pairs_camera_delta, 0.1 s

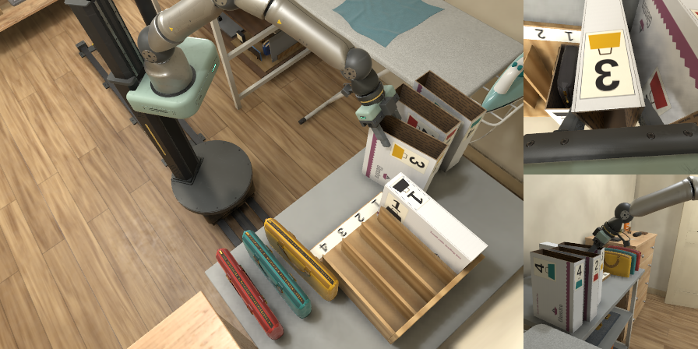R 348 -108 1067, 55 70 46, 65 -70 30, 57. Base. Camera 1142, -13 -49 -86

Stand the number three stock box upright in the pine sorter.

position x=-1 y=-4 z=-8 rotation rx=-0.1 ry=+0.0 rz=+0.0 grip=-4 | base forward=+0 left=+0 turn_left=+0.0
